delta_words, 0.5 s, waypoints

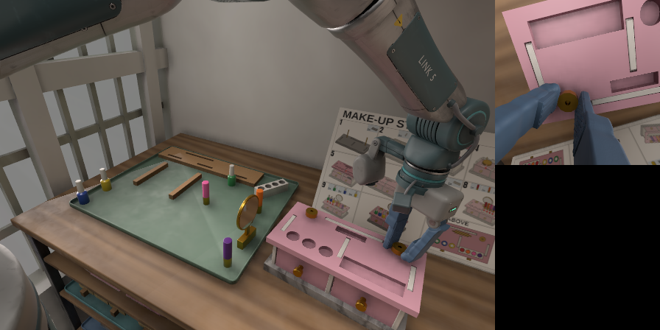R 295 375 383, 0 100 0, -45 0 89, 24. Base. Camera 483, 2 49 87, 100 -4 0

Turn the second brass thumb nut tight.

R right 12 cw 54 tipright 1 close 8 B500500500
